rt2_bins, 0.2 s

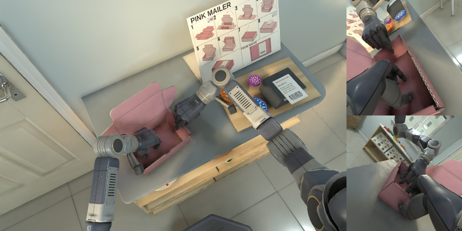R 533 -87 41, 6 40 -91, -22 90 38, 4, tips 15 34 122, 16 61 125, 7 45 63, -11 43 56, -22 42 51. L 510 51 16, 0 1 -100, -21 98 1, 19, tips 16 -20 124, 16 -64 124, 6 -43 73, -10 -41 64, -21 -39 58. Base. Camera 166 83 915, 43 -17 -89, -46 -88 -6

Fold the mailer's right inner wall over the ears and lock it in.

0 128 129 127 103 125 125 255 128 128 128 128 128 128 128 128 128 128 128 128 128 128 128 128 128 128 128 128 128 198 128 128 128 128 128 128 128 128 128 128 128 128 128 128 128 128 128 128
